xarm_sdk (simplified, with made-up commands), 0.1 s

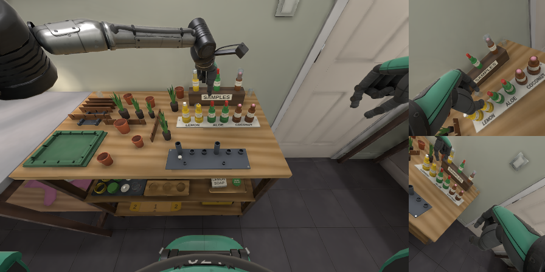R 391 -370 272, 0 0 -100, 98 18 0, 10, tips 15 29 125, 15 65 125, 6 43 74, -10 40 66, -21 39 59. L 626 -24 180, 1 0 -100, -99 15 -1, 11, tips 15 -28 125, 15 -65 125, 7 -43 74, -10 -40 66, -21 -39 59. Base. Head 0 42. Camera 132 0 464, 66 0 -75, 0 -100 0
right.set_servo_cartesian([391.3, -370.0, 271.6, -180.0, -0.1, 100.1])
right.set_gripper_position(92)
right.move_thumb(15.3, 28.5, 124.8)
right.move_index(15.5, 64.5, 125.5)
right.move_middle(6.0, 43.4, 74.1)
right.move_ring(-9.6, 40.3, 65.7)
right.move_little(-21.4, 39.4, 59.2)
left.set_servo_cartesian([626.5, -24.0, 180.0, -179.5, 0.1, -98.5])
left.set_gripper_position(94)
left.move_thumb(14.9, -28.4, 124.6)
left.move_index(15.4, -64.6, 125.3)
left.move_middle(6.6, -43.4, 74.0)
left.move_ring(-9.8, -40.2, 66.0)
left.move_little(-21.0, -39.3, 59.5)
base.move(0.0, 0.0, 0.0)
head.move(0.0, 42.0)

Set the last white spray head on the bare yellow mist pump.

right.set_servo_cartesian([391.3, -369.8, 271.6, -180.0, -0.1, 100.2])
right.set_gripper_position(91)
right.move_thumb(15.2, 28.8, 124.8)
right.move_index(15.0, 63.9, 125.5)
right.move_middle(5.7, 43.6, 73.7)
right.move_ring(-10.4, 40.2, 65.8)
right.move_little(-21.5, 39.7, 58.9)
left.set_servo_cartesian([598.5, -8.1, 183.7, -180.0, 0.1, -89.5])
left.set_gripper_position(93)
left.move_thumb(15.7, -28.0, 124.5)
left.move_index(14.5, -65.1, 125.3)
left.move_middle(6.6, -43.5, 74.1)
left.move_ring(-10.2, -40.2, 65.6)
left.move_little(-20.6, -39.3, 59.4)
base.move(0.0, 0.1, 0.0)
